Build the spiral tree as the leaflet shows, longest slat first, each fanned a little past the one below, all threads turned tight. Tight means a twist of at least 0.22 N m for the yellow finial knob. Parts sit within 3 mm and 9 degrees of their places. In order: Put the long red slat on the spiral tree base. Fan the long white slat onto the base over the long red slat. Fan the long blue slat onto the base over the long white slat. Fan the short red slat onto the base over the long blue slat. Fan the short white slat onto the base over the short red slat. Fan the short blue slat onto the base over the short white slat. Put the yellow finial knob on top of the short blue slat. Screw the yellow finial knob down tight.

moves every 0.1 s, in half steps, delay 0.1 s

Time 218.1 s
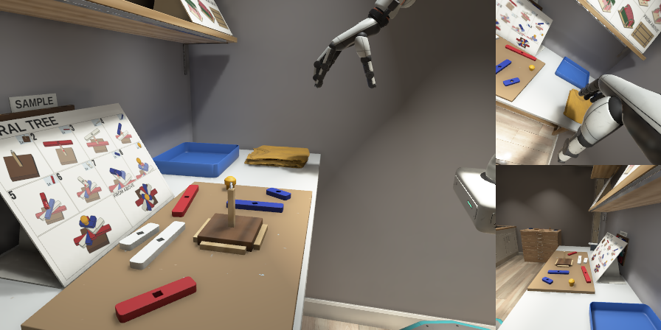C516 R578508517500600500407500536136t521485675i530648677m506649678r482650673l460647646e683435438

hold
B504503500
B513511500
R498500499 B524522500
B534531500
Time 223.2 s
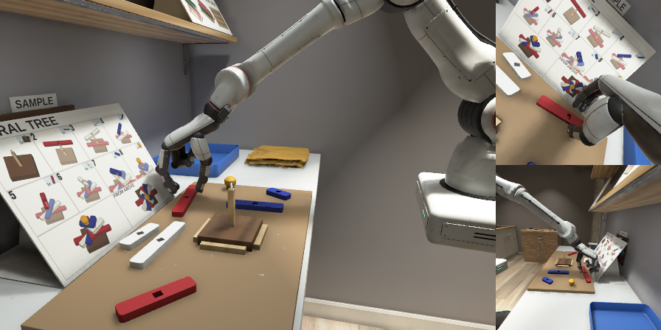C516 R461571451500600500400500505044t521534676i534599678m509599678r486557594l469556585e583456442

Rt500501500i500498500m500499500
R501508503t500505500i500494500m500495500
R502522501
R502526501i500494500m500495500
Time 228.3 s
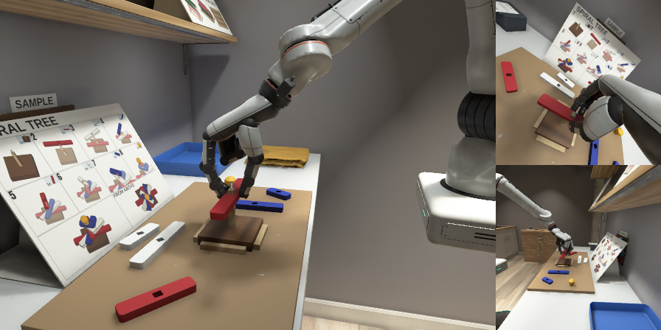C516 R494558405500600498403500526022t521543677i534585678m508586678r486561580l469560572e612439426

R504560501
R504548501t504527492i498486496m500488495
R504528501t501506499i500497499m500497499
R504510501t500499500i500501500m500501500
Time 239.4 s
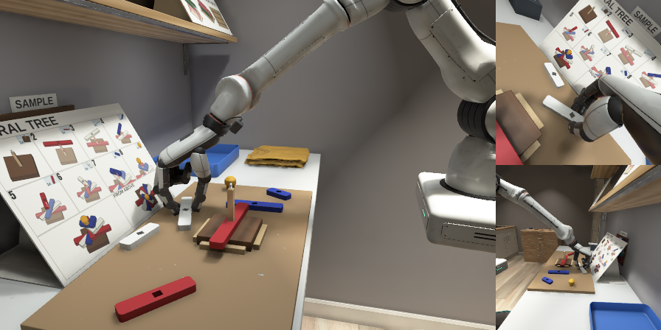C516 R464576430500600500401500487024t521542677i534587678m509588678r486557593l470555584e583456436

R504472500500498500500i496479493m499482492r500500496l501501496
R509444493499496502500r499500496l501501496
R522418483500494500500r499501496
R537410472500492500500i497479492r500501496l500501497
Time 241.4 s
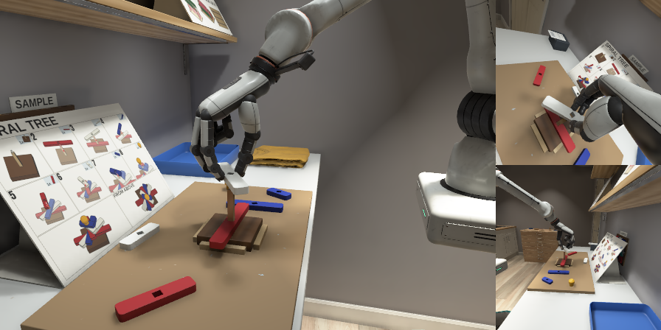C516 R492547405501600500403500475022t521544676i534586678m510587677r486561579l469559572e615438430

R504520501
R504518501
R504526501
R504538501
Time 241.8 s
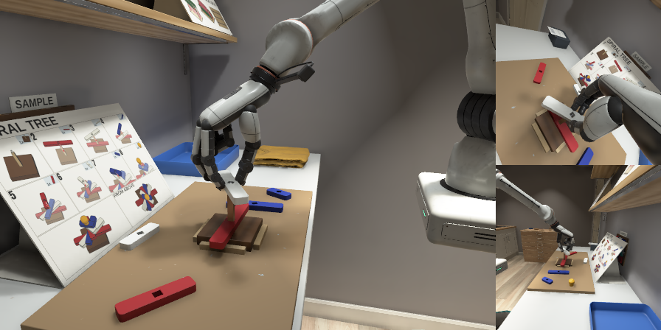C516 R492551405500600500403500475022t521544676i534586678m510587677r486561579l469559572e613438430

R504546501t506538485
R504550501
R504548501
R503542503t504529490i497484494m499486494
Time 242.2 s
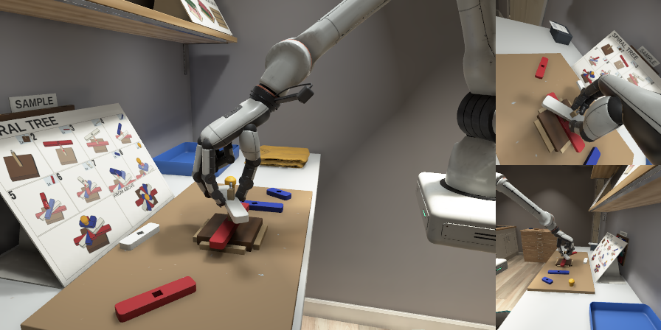C516 R492561405501600500403501475022t521544676i534586678m510587677r486561579l469559572e608440430

R503526503t501510497i499495498m499495498
R502512501t500499500i500501500m500501500
Rt500499500i500501500
Rt500499500i500502500m500502500
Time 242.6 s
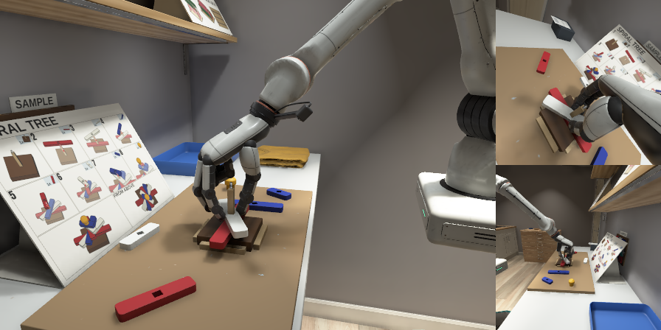C516 R492567405501600500403500475024t521543676i534587678m509588678r486561579l469559572e605442429

Rt500499500i500502500m500502500
Rt500495500i500507500m500506500r500499502l500499502
Rt500490500i499511500m500510500l500500504
Rt500493500i499509500m500508500r500497508l500499505
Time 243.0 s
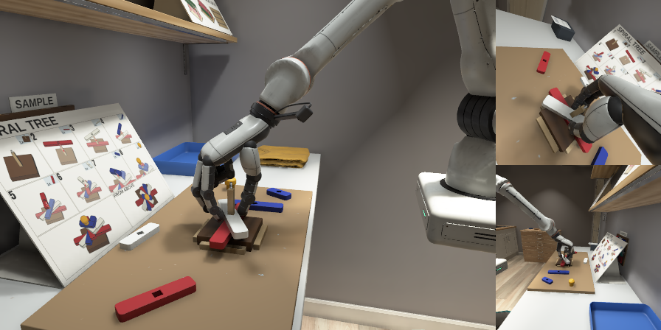C516 R492567405500600500403500475033t521539676i534593678m510593678r486561580l468559573e605442429

Rt500497500r500498505l501497508
R504496501500502500500r500498509
R505486504500510500500r500499507l501499503
R505476504500518500500r500499506l501500502
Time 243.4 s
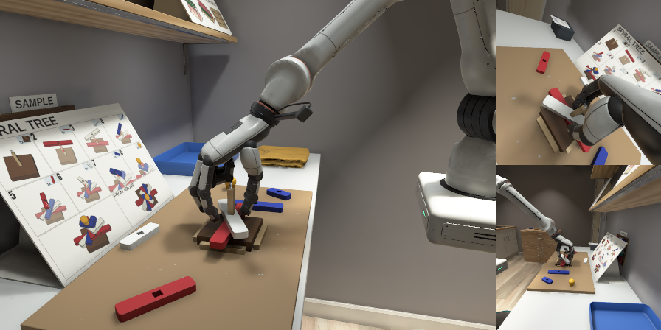C516 R492567405501600500403501477045t521533676i534600678m509599678r486558589l469556582e605442429

R506474507500522500500l501500502
R509480510502524501500
R509482514502524501500i500499499l500499502
R509482514500526500500
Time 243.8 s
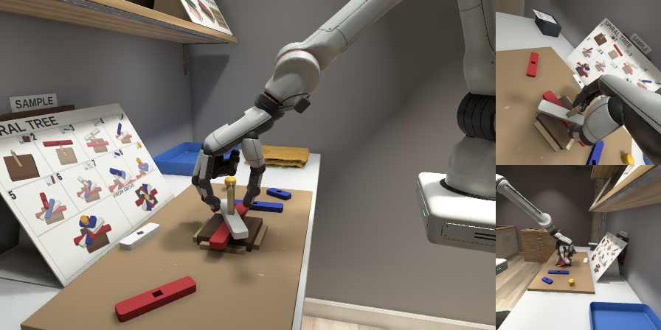C516 R494562407500600500400500495045t521533676i534599678m509599678r486557594l470556584e610440428

R512484520500530500500
R514488525502536501500
R517490528502544501500
R518494531500550500500
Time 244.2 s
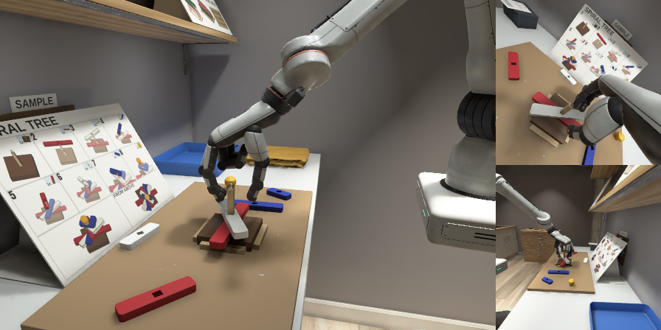C516 R496560411500600500402500518044t521533676i533599677m509599678r486557594l469555585e613439428

R519498533501554498500
R521504534503556499500
R520506532503556499500
R520508532503556499500
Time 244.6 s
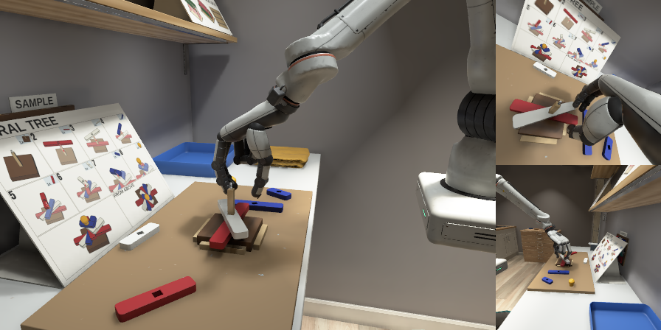C516 R499560417499600499417500555044t521533676i533599677m509599678r486557594l469555585e614438427

R520508532501556498500
R520510532501556498500
R522512532501558496500
R520512532501554496500
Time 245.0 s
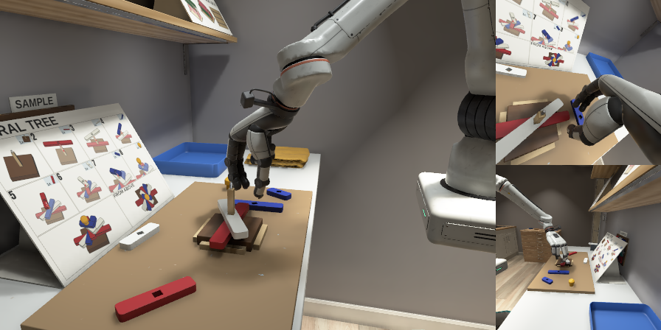C516 R503561424499600499447500585044t521533676i534599677m509599678r486557594l469555585e609440424

R520514532501556498500
R521516534501556498500
R523520535501556498500
R523524535501554498500
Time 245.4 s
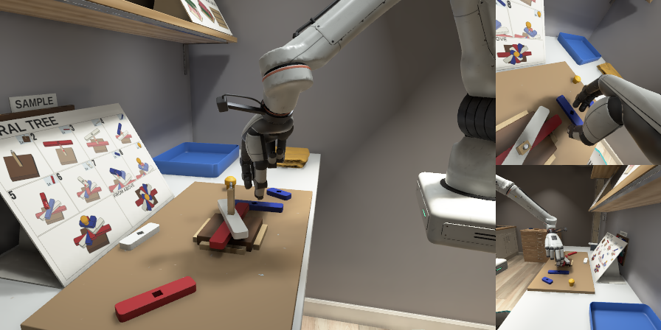C516 R507564431499600500485500599044t521533676i534599677m509599678r486557594l469555585e602444423

R522528532501550498500
R515528521499538497500
R510526513499524497500
R506514507501512498500
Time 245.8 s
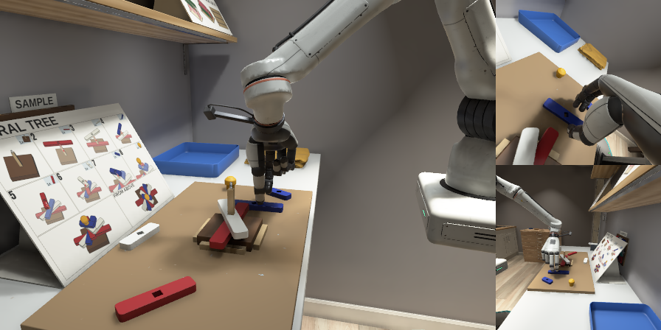C516 R510570437499600500519500598044t521533676i534599677m509599678r486557594l469555585e594448423

hold
hold
R499502502
R497504503
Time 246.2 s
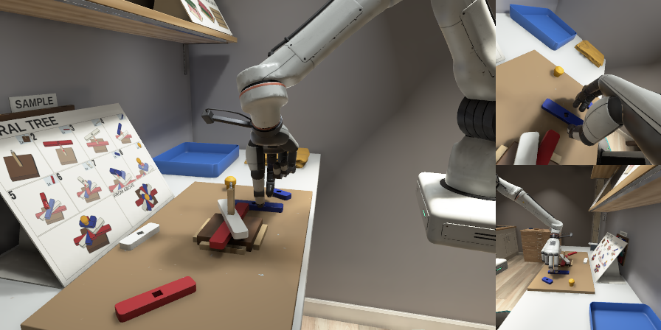C516 R510571437500600500522500598044t521533676i534599677m509599678r486557594l469555585e592450423

R497512503
R501518503t500503500i500499500m499498500
R504518501t500505500i500497500m499495500
R504512501
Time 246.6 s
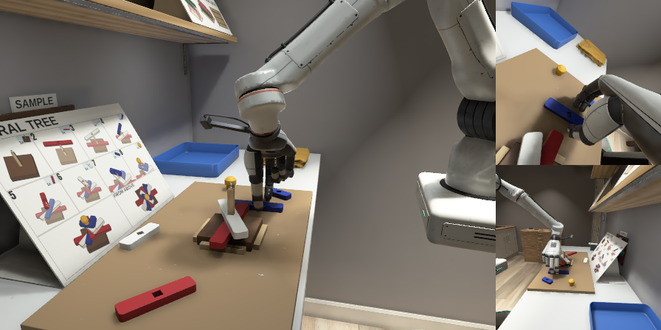C516 R510575437500600500522500598042t521535676i533598677m509598678r486557594l469555585e590451422

R502506501t500504500i500497500m500496500
R502504501t500504500i500497500m500496500
Ri500497500m500496500
Rt500504500i500497500m500496500
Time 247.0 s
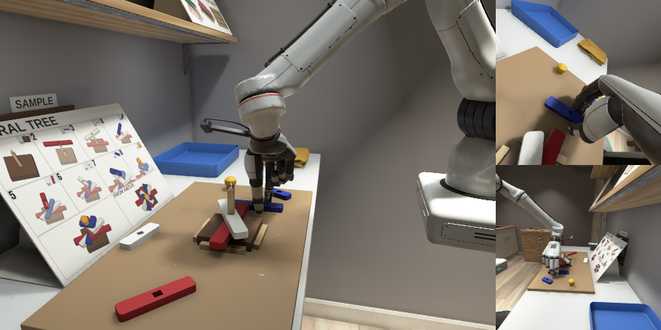C516 R509576437500600500522500598033t521540677i533594677m509592678r486557594l469555585e589452422

Rt500505500i500497500m500496500
Ri500497500m500496500
Rt500506499i500497500m500495500
Rt500502500i500497501m501500500
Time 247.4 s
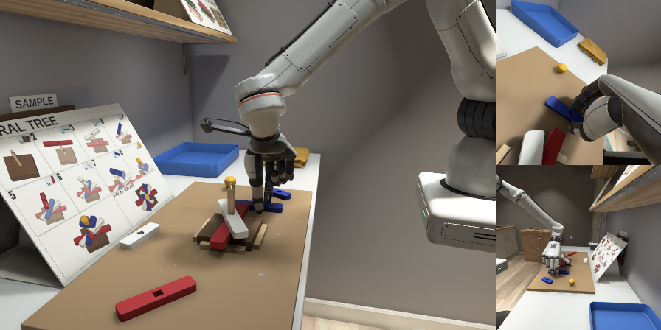C516 R509576437500600500522500598027t521541677i533590678m509588678r486557594l469555585e589452422

Ri500497501m500501500
R503500503i500496500
Rt501509498i500497499m500495499
R504500501t502525493i498490497m500488496r500501497l501501497
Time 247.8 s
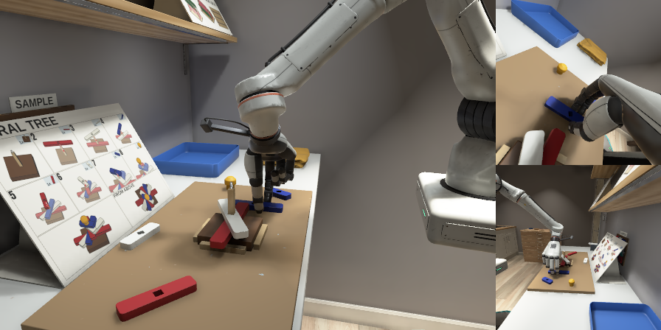C516 R509576437500600500522500598026t521541677i534588679m509589678r486557594l469555585e589452422

Rt504538486i497484494m499483493r500500496l501501496
Rt504541484i497482493m499482491r500500496
Rt504540484i497480493m499480491r500500496l501501496
Rr500500496
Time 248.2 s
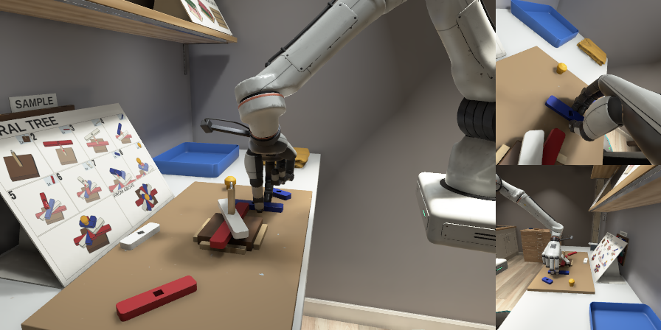C516 R510576437500600500522500598022t521544677i533587678m509587678r486557589l470556581e589452422

Rr499500496l501501497
R502496501r499501496l500501497
R502486501500492500500
R502472501500480500500m498480491r500501496l500501497
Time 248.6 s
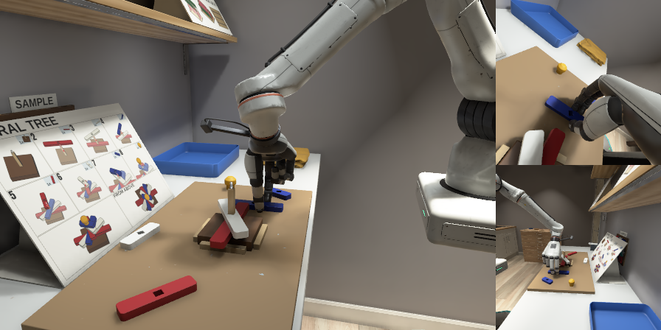C516 R510576437500600500521500598022t521545677i533587678m510587678r486558584l470558576e589452422

R502458501500466500500
R501450498499454502500r500501497l500501497
R500448496499448502500
R500450496500446500500r500502498
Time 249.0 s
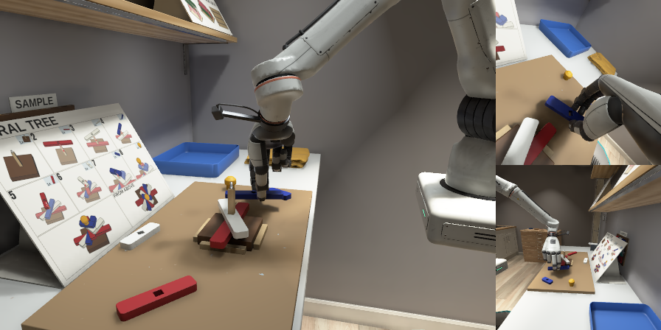C516 R509567437500600500493500600022t521545677i533587678m510587678r486559581l469559573e598446424

R498454495500446500500
R498456495500448500500
R497458492499448502500
R496460490499446502500
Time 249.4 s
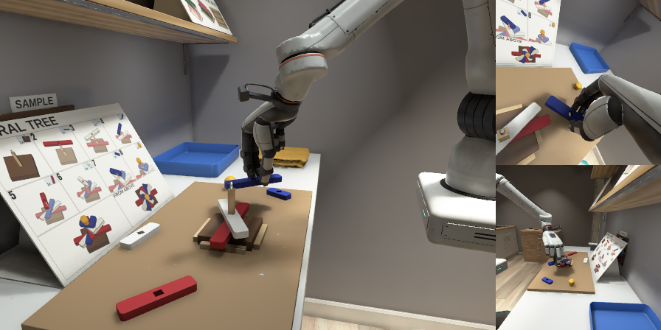C516 R508558435501600500454500589022t521545677i533587678m510587678r486560580l469559572e611439427

R494462487499446502500
R493464486499446502500
R491466484497444501500
R490470481498444499500
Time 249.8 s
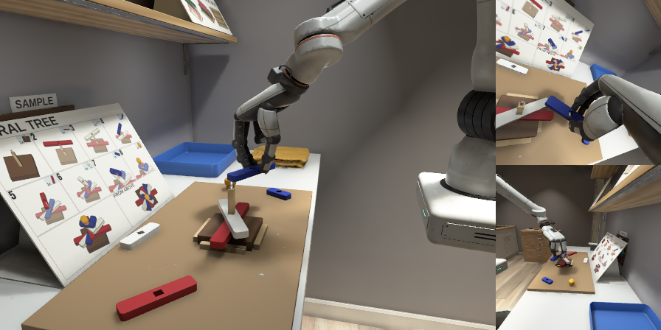C516 R506549432500600501419500558022t521545677i533587678m510587678r486560580l469559572e625435431

R488472480497448501500
R487476478497450501500
R487482478497452501500
R487486480497458501500
